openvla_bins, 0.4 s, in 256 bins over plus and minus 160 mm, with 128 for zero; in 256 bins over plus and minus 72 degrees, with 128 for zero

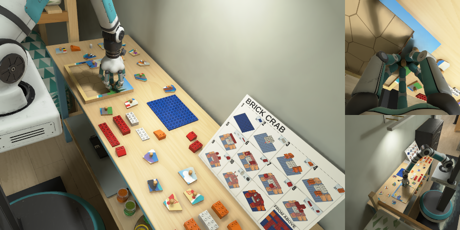R -276 -143 1214, -16 73 67, 27 68 -68, 27, tips 0 -21 147, 22 -7 146, 14 19 146, -12 17 146, -19 -6 146. Base. Camera 792, 16 -73 -67

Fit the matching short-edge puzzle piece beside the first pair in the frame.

140 113 99 129 121 121 78 128 122 128 132 127 128 131 132 128 125 133 128 124 127 128 128 128 128
